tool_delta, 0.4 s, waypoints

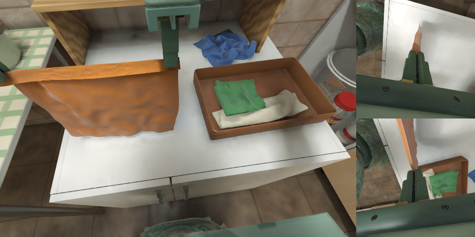R -11 164 201, 0 100 -1, -14 1 99, 2. L -251 159 166, 0 100 0, -14 0 99, 2. Base. Head -8 60. Camera 441, 0 87 50, 100 0 0

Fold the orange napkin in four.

R500502502500500500501 L500503502500500500501 B500500500
